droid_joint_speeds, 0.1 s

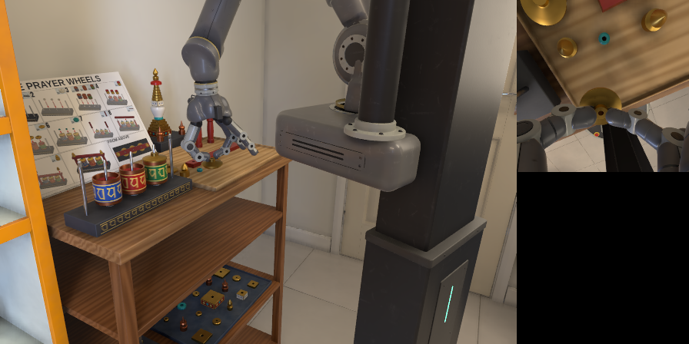R joints -4 28 15 128 -31 33 127, 455 102 71, 0 -7 -100, -14 -99 7, 10, tips 0 -20 158, 30 114 166, 0 14 160, -30 113 166. Torso joints 833. Base. Camera -381 669 396, 71 -62 -34, -65 -76 2

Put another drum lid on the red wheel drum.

[-0.24, -0.37, 0.33, 0.03, 0.14, 0.46, 0.43, 1.00, 0.000, 0.000, 0.000, 0.000, -0.032, 0.021, 0.000, 0.000, 0.000, 0.000, -0.025, 0.014, -0.002, 0.000, 0.000, 0.00]
